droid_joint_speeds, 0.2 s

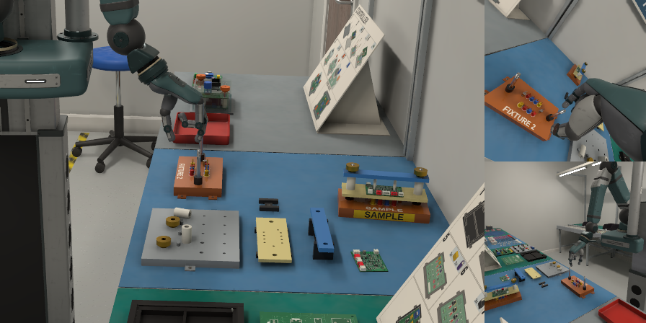R joints -75 27 142 -28 -5, 152 403 120, 6 2 -100, 19 98 4, 24, tips 15 19 124, 15 74 126, 6 43 74. Torso joints 748. Base. Camera 1737 320 679, -93 12 -36, 11 99 4

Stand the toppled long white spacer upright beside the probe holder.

[0.48, 0.10, -0.23, 0.23, -0.24, 0.74, 0.000, 0.000, 0.000, 0.000, 0.000, 0.000, 0.000, 0.000, 0.000, 0.000, 0.000, 0.000, 0.00]
